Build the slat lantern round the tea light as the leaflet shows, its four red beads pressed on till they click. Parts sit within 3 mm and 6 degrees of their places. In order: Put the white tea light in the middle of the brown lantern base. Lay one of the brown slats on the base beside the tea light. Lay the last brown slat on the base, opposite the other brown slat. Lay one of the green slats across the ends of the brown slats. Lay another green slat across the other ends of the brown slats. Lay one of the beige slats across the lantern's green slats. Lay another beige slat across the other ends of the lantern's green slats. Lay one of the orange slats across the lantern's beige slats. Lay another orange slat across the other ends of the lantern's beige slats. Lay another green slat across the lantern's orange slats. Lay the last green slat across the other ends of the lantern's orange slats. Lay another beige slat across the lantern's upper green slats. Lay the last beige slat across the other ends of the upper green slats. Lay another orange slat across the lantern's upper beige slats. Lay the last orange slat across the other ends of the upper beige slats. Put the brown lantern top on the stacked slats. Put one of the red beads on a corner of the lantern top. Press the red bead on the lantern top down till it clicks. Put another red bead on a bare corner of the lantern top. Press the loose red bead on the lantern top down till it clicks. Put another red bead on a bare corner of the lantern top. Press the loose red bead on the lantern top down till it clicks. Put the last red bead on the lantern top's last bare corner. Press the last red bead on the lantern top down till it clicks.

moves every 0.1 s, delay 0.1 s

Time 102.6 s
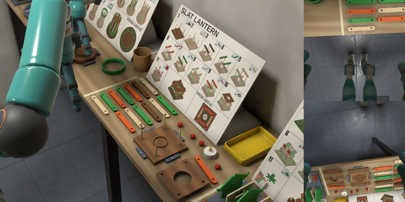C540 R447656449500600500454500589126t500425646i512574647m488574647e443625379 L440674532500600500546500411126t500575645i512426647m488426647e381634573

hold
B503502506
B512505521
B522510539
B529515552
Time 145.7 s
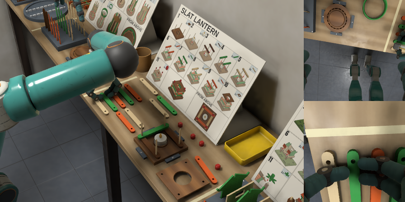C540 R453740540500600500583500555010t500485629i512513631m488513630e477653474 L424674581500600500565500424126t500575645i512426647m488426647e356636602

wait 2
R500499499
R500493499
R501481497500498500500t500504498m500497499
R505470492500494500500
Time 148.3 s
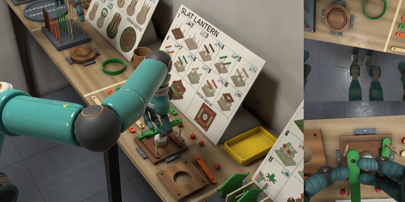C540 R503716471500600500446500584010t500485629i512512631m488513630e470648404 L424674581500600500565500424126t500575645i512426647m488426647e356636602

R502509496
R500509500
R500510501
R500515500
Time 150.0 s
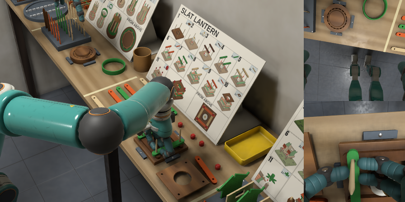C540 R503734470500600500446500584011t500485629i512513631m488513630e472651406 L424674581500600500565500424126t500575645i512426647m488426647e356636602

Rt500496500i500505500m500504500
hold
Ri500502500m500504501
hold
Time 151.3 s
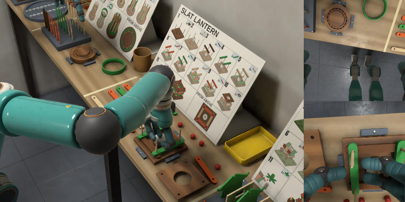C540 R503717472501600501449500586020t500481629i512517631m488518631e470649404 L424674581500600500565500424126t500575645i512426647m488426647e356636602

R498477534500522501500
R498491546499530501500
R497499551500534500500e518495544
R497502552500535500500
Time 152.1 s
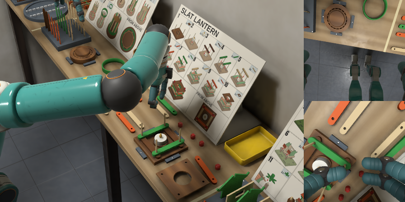C540 R500718513500600499544501590020t500481629i512518631m488518631e481648439 L424674581500600500565500424126t500575645i512426647m488426647e356636602

R498527543501534499500e503508543
R498527540501532499500e501511539
R498526535501529500500e499511535
R499519525501522500500e499510526
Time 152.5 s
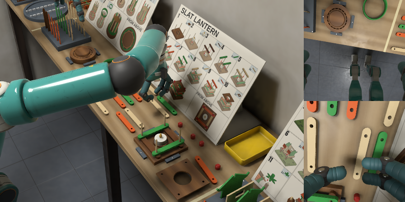C540 R498729528500600500577500564020t500481629i512518631m488518631e481652457 L424674581500600500565500424126t500575645i512426647m488426647e356636602

R499511515500513500500
R500504507500506499500
hold
hold
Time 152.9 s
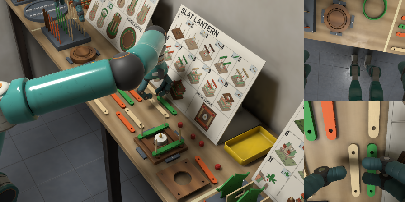C540 R498732532500600499584500554020t500481629i512518631m488518631e481654462 L424674581500600500565500424126t500575645i512426647m488426647e356636602

hold
R499510500501499500500
R499520500
R500521500
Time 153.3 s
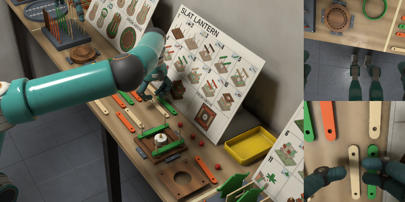C540 R498737532500600500584500555020t500481629i512518631m488518631e481656462 L424674581500600500565500424126t500575645i512426647m488426647e356636602

R500515500
R500508500
hold
hold
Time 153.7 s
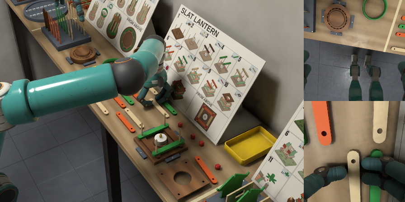C540 R498740532501600501584499555019t500481629i512517631m488517630e481658462 L424674581500600500565500424126t500575645i512426647m488426647e356636602

hold
hold
Rt500505500i500495500m500496501
hold
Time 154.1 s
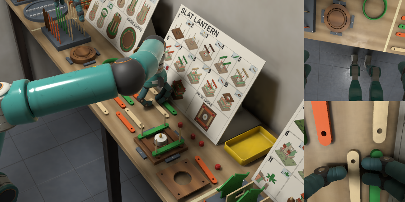C540 R498740532501600501584499555015t500483629i512515630m488515630e481658462 L424674581500600500565500424126t500575645i512426647m488426647e356636602

Rm500496501
Rt500504500i500495500m500496500
Ri500495500m500496500
Rt500499500i500499500m500499500
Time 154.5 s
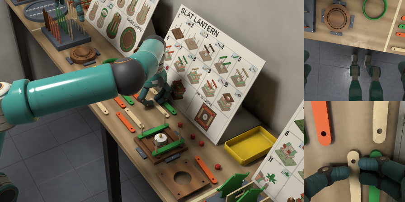C540 R498740532501600501584499555010t500485630i512513631m488513631e481658462 L424674581500600500565500424126t500575645i512426647m488426647e356636602

Rt500501498i500498498m500498499
Rt500504497i500496497m500497498
R499502499t500505497m500497498
Rt500506497i500495498m500496498
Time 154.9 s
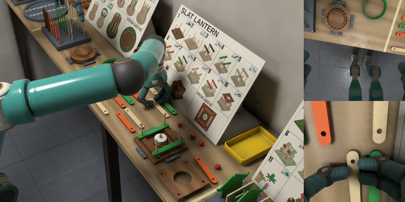C540 R498740532501600501584499555010t500485629i512512631m488512630e481658462 L424674581500600500565500424126t500575645i512426647m488426647e356636602

hold
hold
R500498499
R500493499t500504498i500496498m500496499
R500480499m500497499
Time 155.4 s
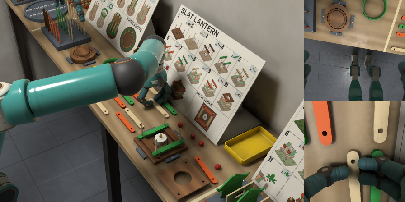C540 R498739532500600500584500555010t500485629i512512631m488512630e481657462 L424674581500600500565500424126t500575645i512426647m488426647e356636602

R499468498i500497498e498482496 Le500501500
R499455494t500503499e497476490
R499449486m500498499e497475481
R497457472i500497499e498477471
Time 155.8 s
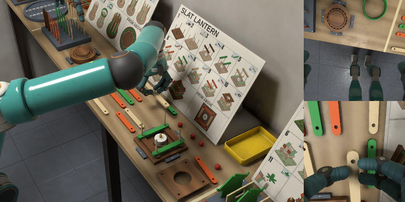C540 R498721529501600501584499555010t500485630i512512630m488512630e481648457 L424674582500600499565500424126t500575645i512426647m488426647e356636602

R496472459t500503498
R496487449i500498499
R495496443499500501500
R495500441
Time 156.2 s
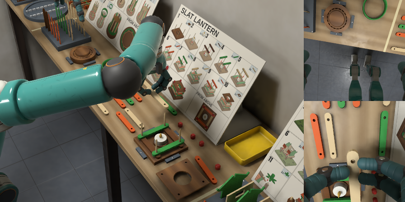C540 R496713505500600500584500555010t500485630i512512631m488512631e480644435 L424674581500600499565500424126t500575645i512426647m488426647e356636602

R495501443
R495504453
R497506466
R499504482
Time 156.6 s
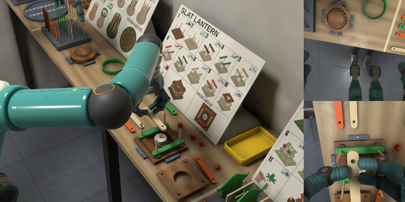C540 R495714486500600500584500555010t500485630i512512631m488512631e475645415 L424674581500600500565500424126t500575645i512426647m488426647e356636602

hold
hold
hold
R492504496500501500500
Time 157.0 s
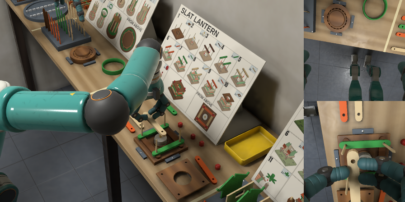C540 R495714486500600500584500555010t500485630i512512631m488512631e475646414 L424674581500600500565500424126t500575645i512426647m488426647e356636602

R486508492
R490509494
R497509498
R500509500
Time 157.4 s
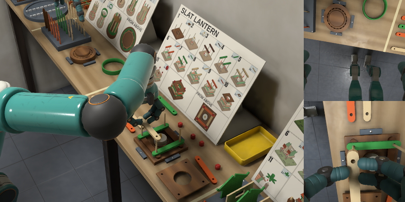C540 R491718484500600500584500554010t500485630i512512631m488512631e474647411 L424674581500600500565500424126t500575645i512426647m488426647e356636602

R500511500
R500519500
R500528500e503503504
R501527500
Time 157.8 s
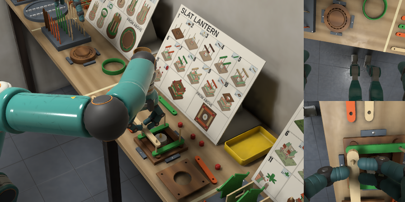C540 R491728483500600500584500554010t500485630i512512631m488512631e475648413 L424674581500600500565500424126t500575645i512426647m488426647e356636602

R500520501
R500511500
hold
hold
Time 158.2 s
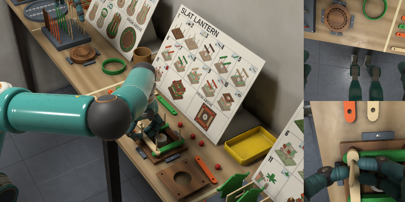C540 R491732484500600500584500554010t500485629i512512631m488512630e476649414 L424674581500600500565500424126t500575645i512426647m488426647e356636602

Rt500502499i500498499
Rt500501500i500499500m500499500
Rt500499500i500501500m500501500
Rt500498500i500503500m500502500
Rt500496500i500504500m500504500
Ri500505500m500505500
hold
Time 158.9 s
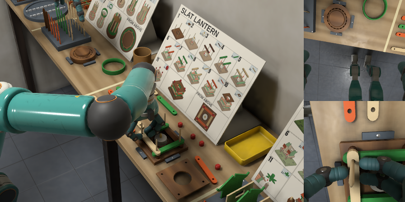C540 R491732484500600500584500554016t500482630i512516631m488515631e476649414 L424674581500600500565500424126t500575645i512426647m488426647e356636602

Ri500502500m500502500
hold
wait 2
R500492500
R500481500
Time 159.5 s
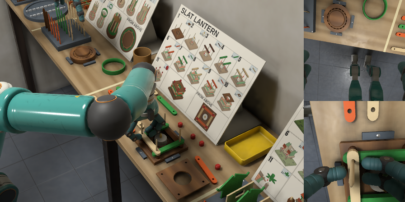C540 R491731484500600500584500554019t500481630i512517631m488517631e475649414 L424674581500600500565500424126t500575645i512426647m488426647e356636602

R499467500
R497459503
R486466517
R473480533e507488524
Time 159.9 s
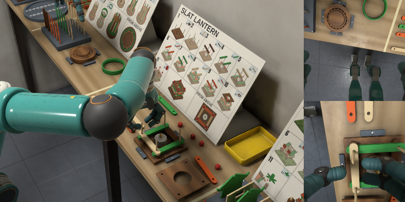C540 R488716487500600500584500554019t500481630i512517631m488517631e474646413 L424674581500600500565500424126t500575645i512426647m488426647e356636602

R464494544
R461504548
R460513548500499500500
R461518547e508498555
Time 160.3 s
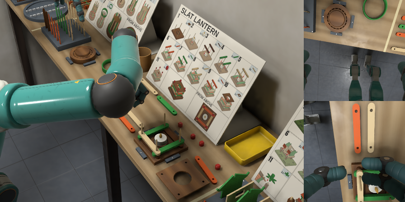C540 R474715504500600500584500554019t500481630i512517631m488517631e479643433 L424674581500600500565500424126t500575645i512426647m488426647e356636602

R462522546
R463524546
R464525544
R466523541e493509555
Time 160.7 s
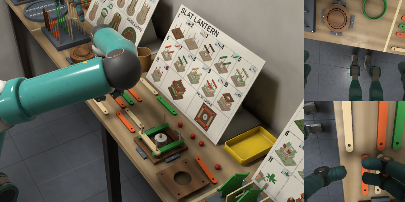C540 R456725524500600499584500555019t500481630i512517631m488517631e479645459 L424674581500600500565500424126t500575645i512426647m488426647e356636602

R475517531501499500500
R485510518
R493505508
hold
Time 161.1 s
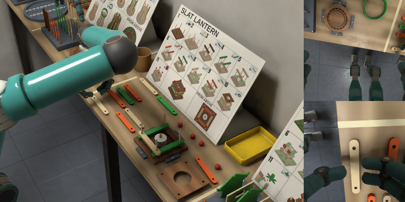C540 R446732535500600500583500556019t500481630i512517631m488517631e477648471 L424674581500600500565500424126t500575645i512426647m488426647e356636602

hold
hold
hold
R501509500
R501518501
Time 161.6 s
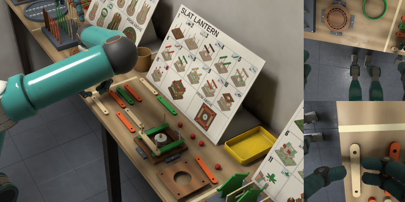C540 R446732535500600500583500556019t500481630i512517631m488517631e477648471 L424674581500600500565500424126t500575645i512426647m488426647e356636602

R501520501500501500500
R500515501
R499508500
hold
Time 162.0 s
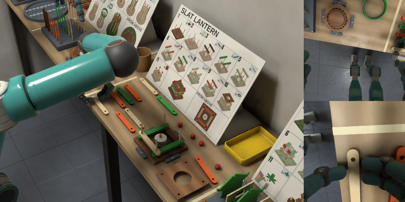C540 R446740536500600500584500555019t500481630i512517631m488517631e477652473 L424674581500600500565500424126t500575645i512426647m488426647e356636602

hold
hold
Rt500506500i500495500m500495500
hold
Ri500495500m500495500
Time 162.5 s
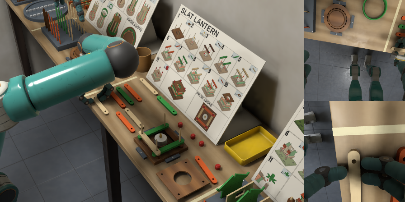C540 R446740535500600500584500555013t500485630i512515631m488515631e477652473 L424674581500600500565500424126t500575645i512426647m488426647e356636602

Rt500499500i500495500m500498500
Rt500501499i500498499m500499499
Rt500502497i500498498m500498498
hold
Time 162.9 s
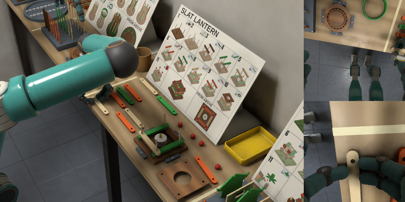C540 R446740535500600500584500555011t500485629i512513631m488513630e477652473 L424674581500600500565500424126t500575645i512426647m488426647e356636602

Rt500504498i500498499m500497499
Rm500498500
hold
Rt500504498i500497499m500497499
R500499500
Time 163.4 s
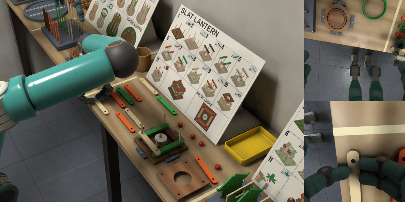C540 R446740535500600500584500555010t500485629i512513630m488513630e477652473 L424674581500600500565500424126t500575645i512426647m488426647e356636602

R500496500
R502486499t500503499
R505473497
R515466491i500498499m500498499e501481480
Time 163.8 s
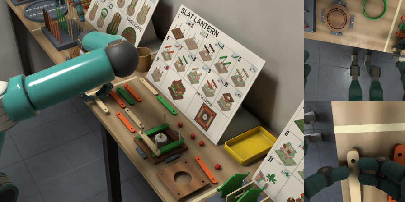C540 R447733535500600500584500555010t500485629i512512630m488512630e477649470 L424674581500600500565500424126t500575645i512426647m488426647e356636602

R532465481e504482465
R543467473e505486456
R547468471e503489456
R549473471e501492458
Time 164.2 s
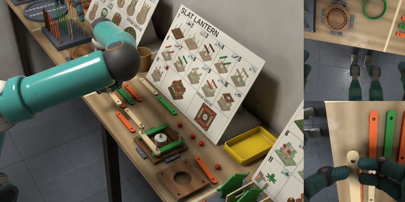C540 R464719525500600501584500555010t500485629i512513630m488513630e479642453 L424674581500600500565500424126t500575645i512426647m488426647e356636602

R551480470
R553488468m500499500
R554496467
R554500468
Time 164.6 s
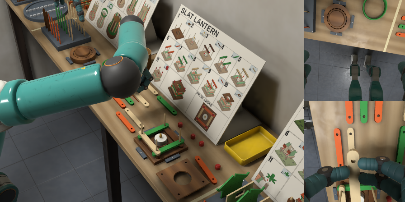C540 R491713510500600500584500555010t500486629i512513631m488513631e480644437 L424674581500600500565500424126t500575645i512426647m488426647e356636602

R554501468m500498499e499505481
R550503471e499504487
R541504476500500500500e500505492
R527504483e501504497
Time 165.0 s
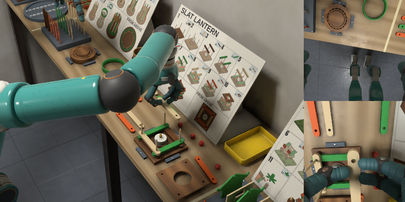C540 R510714500500600500584500555010t500486629i512513631m488513631e480646431 L424674581500600500565500424126t500575645i512426647m488426647e356636602

hold
R502501499
hold
hold
R492504495
